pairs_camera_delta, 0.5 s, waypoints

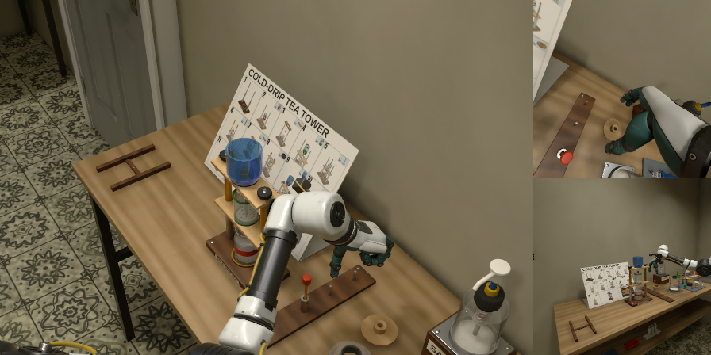R 178 168 1268, 0 75 66, 90 -29 33, 86, tips 15 -3 124, 24 97 125, 6 97 125, -10 40 66, -21 39 60. Base. Camera 1148, 0 -74 -67

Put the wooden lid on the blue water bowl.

position x=+53 y=+108 z=+38 rotation rx=+0.4 ry=+4.3 rz=+3.6 grip=+1 thumb thumb_x=+0 thumb_y=+0 thumb_z=+0 index index_x=+0 index_y=+0 index_z=+0 middle middle_x=+0 middle_y=+1 middle_z=+0 little little_x=+0 little_y=+0 little_z=+0 | base forward=+0 left=+0 turn_left=+0.0
